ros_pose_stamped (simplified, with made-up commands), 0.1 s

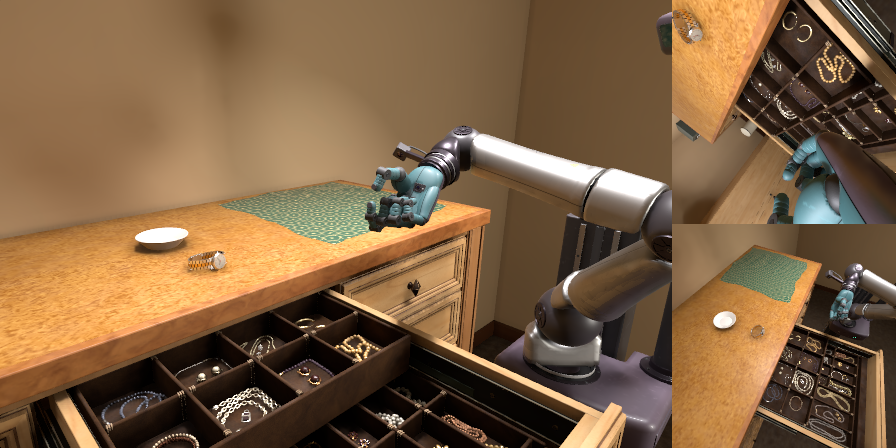R 434 -183 1399, 97 5 26, 26 -6 -96, 7, tips 17 29 106, 18 60 107, 6 43 73, -10 40 65, -21 39 59. Camera 926 259 1551, -66 -69 -28, -72 69 0
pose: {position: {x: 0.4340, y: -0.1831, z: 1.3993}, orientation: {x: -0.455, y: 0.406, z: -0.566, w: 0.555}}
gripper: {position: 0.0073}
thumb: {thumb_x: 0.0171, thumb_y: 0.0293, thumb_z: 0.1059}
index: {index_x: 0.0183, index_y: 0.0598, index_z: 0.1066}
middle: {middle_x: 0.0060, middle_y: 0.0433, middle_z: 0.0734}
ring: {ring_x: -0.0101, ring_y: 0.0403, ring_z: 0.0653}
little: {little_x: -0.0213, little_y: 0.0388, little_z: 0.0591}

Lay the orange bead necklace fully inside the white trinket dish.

pose: {position: {x: 0.4357, y: -0.1884, z: 1.3816}, orientation: {x: -0.375, y: 0.520, z: -0.499, w: 0.583}}
gripper: {position: 0.0000}
thumb: {thumb_x: 0.0181, thumb_y: 0.0393, thumb_z: 0.1019}
index: {index_x: 0.0193, index_y: 0.0518, index_z: 0.1026}
middle: {middle_x: 0.0060, middle_y: 0.0433, middle_z: 0.0724}
ring: {ring_x: -0.0101, ring_y: 0.0403, ring_z: 0.0643}
little: {little_x: -0.0213, little_y: 0.0398, little_z: 0.0581}
